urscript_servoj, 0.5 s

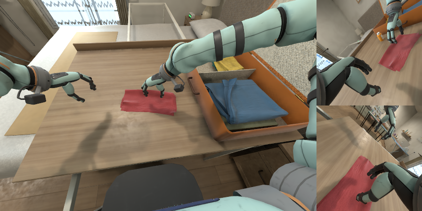R joints 122 58 -112 114 117 -30 6, 462 -46 68, -2 -4 -100, 33 94 -4, 54, tips 13 6 105, 18 73 106, 3 73 106. L joints 79 95 -61 132 99 -51 48, 454 200 124, 1 -17 -99, -85 52 -10, 44, tips 12 -11 105, 18 -67 105, 4 -68 105. Torso joints 192. Base. Head -9 46. Camera 170 -11 430, 54 -10 -84, -15 -99 3
servoj([2.1279, 1.0120, -1.9555, 1.9974, 2.0363, -0.5260, 0.1060]) # right
rq_move(84) # right
set_thumb([0.013, 0.006, 0.105]) # right
set_index([0.018, 0.073, 0.106]) # right
set_middle([0.003, 0.073, 0.106]) # right
servoj([1.3749, 1.6562, -1.0621, 2.2997, 1.7264, -0.8902, 0.8426]) # left
rq_move(116) # left
set_thumb([0.012, -0.011, 0.105]) # left
set_index([0.018, -0.067, 0.105]) # left
set_middle([0.004, -0.068, 0.105]) # left
set_torso([0.192])
set_base([0.000, 0.000, 0.0000])
set_head([-0.1494, 0.7980])

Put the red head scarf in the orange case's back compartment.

servoj([2.1061, 0.9980, -1.9289, 1.9704, 2.0609, -0.5382, 0.0727]) # right
rq_move(82) # right
set_thumb([0.013, 0.005, 0.105]) # right
set_middle([0.003, 0.072, 0.106]) # right
servoj([1.3703, 1.6597, -1.0608, 2.2997, 1.7260, -0.8798, 0.8281]) # left
set_base([0.000, 0.000, 0.0003])
